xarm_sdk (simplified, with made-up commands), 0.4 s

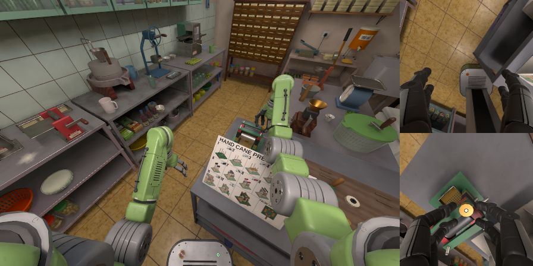R 669 -353 174, 0 0 -100, -95 -31 0, 35, tips 18 -25 146, 18 26 146, -18 25 147, -18 -25 146. L 435 148 88, 0 0 -100, 0 -100 0, 126, tips 18 74 147, 18 -74 147, -18 -74 147, -18 74 147. Base. Camera 115 0 701, 69 1 -72, 1 -100 0
right.set_servo_cartesian([669.1, -352.9, 174.5, -179.9, 0.1, -72.1])
right.set_gripper_position(234)
right.move_thumb(18.2, -25.1, 146.2)
right.move_index(18.4, 25.6, 146.0)
right.move_middle(-18.4, 25.1, 146.5)
right.move_ring(-18.4, -25.1, 146.2)
left.set_servo_cartesian([434.7, 148.1, 88.0, -180.0, 0.1, 0.0])
left.set_gripper_position(850)
left.move_thumb(18.4, 74.0, 146.6)
left.move_index(18.4, -74.1, 146.5)
left.move_middle(-18.4, -74.1, 146.5)
left.move_ring(-18.4, 74.1, 146.5)
base.move(0.0, 0.0, 0.0)

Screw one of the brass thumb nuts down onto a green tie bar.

right.set_servo_cartesian([659.8, -350.2, 173.6, -179.9, 0.1, -43.0])
right.set_gripper_position(236)
right.move_thumb(18.2, -25.2, 146.1)
right.move_index(18.4, 26.3, 146.1)
right.move_middle(-18.4, 24.8, 146.4)
right.move_ring(-18.4, -24.6, 146.1)
left.set_servo_cartesian([434.6, 148.0, 88.1, -180.0, 0.1, 0.0])
base.move(0.0, -0.1, 0.0)
